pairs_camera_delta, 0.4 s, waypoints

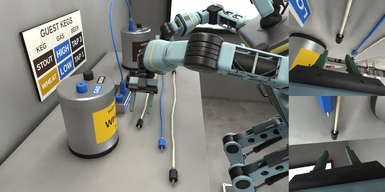R 114 -326 1454, -9 25 96, -99 5 -10, 55. L -16 52 827, -15 96 -23, 98 11 -18, 55. Base. Camera 546, 1 -86 -51

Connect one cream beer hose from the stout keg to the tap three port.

R: position x=+0 y=+5 z=+4 rotation rx=-0.1 ry=-0.2 rz=+0.1 grip=-20 | L: position x=+0 y=+6 z=+4 rotation rx=-0.5 ry=+0.0 rz=+0.0 grip=-20
